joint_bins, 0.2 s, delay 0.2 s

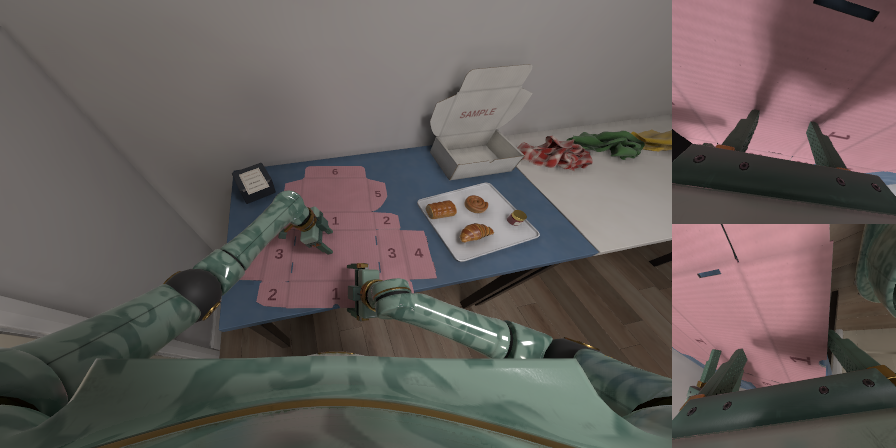R joints 18 30 -67 110 28 -71 -3, 328 -45 21, 40 34 -85, -90 1 -43, 110. L joints 37 5 -39 58 75 -83 -43, 487 24 18, 1 -49 -87, 100 1 0, 67. Torso joints 427. Base. Head 0 55. Camera 110 0 653, 57 0 -82, 0 -100 0

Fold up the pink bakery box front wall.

139 127 134 133 160 110 130 246 128 128 128 127 128 128 128 155 128 128 128 128 128 128
